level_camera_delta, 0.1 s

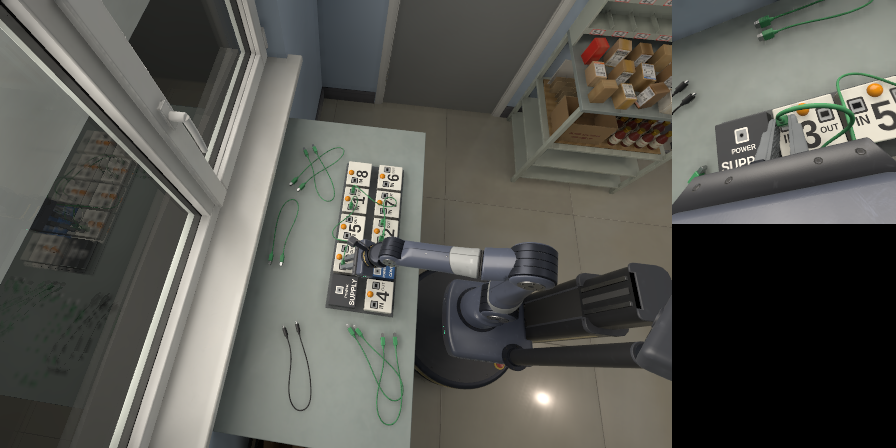R 26 1076 300, -57 81 8, 13 0 99, 15. Base. Camera 1935, -1 93 38, 100 1 0

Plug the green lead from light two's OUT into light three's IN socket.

R499505500500500500485
